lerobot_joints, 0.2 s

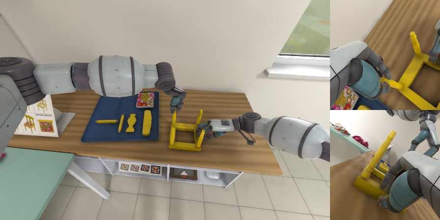R joints 80 53 -91 85 -20 51 69, 633 -153 35, 0 57 -82, -1 82 57, 18, tips 21 38 153, 30 77 154, 6 77 154. L joints 103 35 -96 104 60 -63 48, 700 13 155, -14 11 -98, -87 47 18, 1, tips 20 -48 152, 34 -72 155, 9 -66 153. Torso joints 497. Base. Head 6 46. Camera 183 9 685, 69 7 -72, 10 -99 0
{"right_j1.pos": 79.7, "right_j2.pos": 53.5, "right_j3.pos": -91.1, "right_j4.pos": 85.0, "right_j5.pos": -19.9, "right_j6.pos": 50.6, "right_j7.pos": 69.4, "right_grip.pos": 15, "right_thumb_x.pos": 21.4, "right_thumb_y.pos": 38.5, "right_thumb_z.pos": 153.0, "right_index_x.pos": 30.0, "right_index_y.pos": 77.2, "right_index_z.pos": 154.3, "right_middle_x.pos": 6.1, "right_middle_y.pos": 76.8, "right_middle_z.pos": 154.1, "left_j1.pos": 103.0, "left_j2.pos": 35.3, "left_j3.pos": -96.2, "left_j4.pos": 104.3, "left_j5.pos": 60.5, "left_j6.pos": -63.0, "left_j7.pos": 47.6, "left_grip.pos": 1, "left_thumb_x.pos": 19.5, "left_thumb_y.pos": -47.9, "left_thumb_z.pos": 152.3, "left_index_x.pos": 34.1, "left_index_y.pos": -71.8, "left_index_z.pos": 154.8, "left_middle_x.pos": 8.7, "left_middle_y.pos": -66.0, "left_middle_z.pos": 153.2, "t1.pos": 497.0, "forward.pos": 0.0, "left.pos": 0.0, "turn_left.pos": 0.0, "pan.pos": 6.0, "tilt.pos": 46.0}

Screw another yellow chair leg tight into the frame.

{"right_j1.pos": 79.9, "right_j2.pos": 53.3, "right_j3.pos": -91.6, "right_j4.pos": 84.7, "right_j5.pos": -20.4, "right_j6.pos": 50.5, "right_j7.pos": 69.9, "right_grip.pos": 13, "right_thumb_x.pos": 21.1, "right_thumb_y.pos": 38.6, "right_thumb_z.pos": 153.4, "right_index_x.pos": 30.0, "right_index_y.pos": 77.3, "right_index_z.pos": 154.3, "right_middle_x.pos": 6.8, "right_middle_y.pos": 70.5, "right_middle_z.pos": 152.3, "left_j1.pos": 110.0, "left_j2.pos": 35.1, "left_j3.pos": -104.9, "left_j4.pos": 100.9, "left_j5.pos": 76.3, "left_j6.pos": -50.1, "left_j7.pos": 21.5, "left_grip.pos": 0, "left_thumb_x.pos": 24.7, "left_thumb_y.pos": -62.4, "left_thumb_z.pos": 147.3, "left_index_x.pos": 31.9, "left_index_y.pos": -61.1, "left_index_z.pos": 151.5, "left_middle_x.pos": 8.4, "left_middle_y.pos": -63.2, "left_middle_z.pos": 151.7, "t1.pos": 496.3, "forward.pos": 0.0, "left.pos": 0.0, "turn_left.pos": 0.0, "pan.pos": 6.0, "tilt.pos": 46.0}
